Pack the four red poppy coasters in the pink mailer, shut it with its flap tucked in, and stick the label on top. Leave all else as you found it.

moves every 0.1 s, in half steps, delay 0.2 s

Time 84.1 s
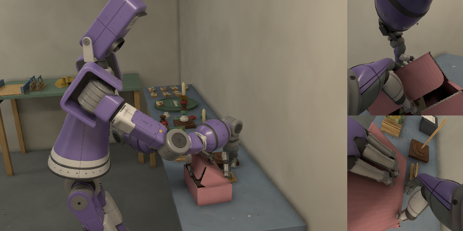C520 R552683571490588454519547586056t515511624i524581625m506582625r490541566e497628527 L527677576545589500413544480084t515507624i521409626m504407625r488409621e438658631

L498504500499500508500i499506500m500502500r500503501
L496506498497500510500i499507500m500504500r500505501
L496510500497500512500r500505501
L496512500497500516500t500493500i500508501r500505501
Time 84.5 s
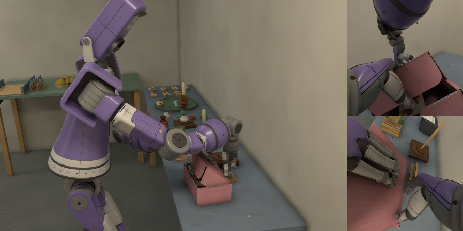C520 R552683571490588454519547586056t515511624i524582626m506582625r490541566e497628527 L526677576542591499411541480079t515498626i521405626m504404625r488405621e438658631

Ri500500499 L494516500495500518500
Ri500501499 L494518500495500520500
L496520500497500518500
Ri501501500 L498518500
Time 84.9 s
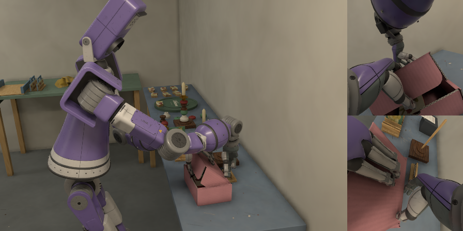C520 R551683571490588454519547586056t515511624i524581626m506582625r490541566e497628527 L526677576535594497408534479081t515500625i521404625m504403625r488404621e439658630

Lt501493500m500504500
Lt501497500i500502500m500501500r500501500
L500504500498500504500
L498506500497500510500t500498500i500501500
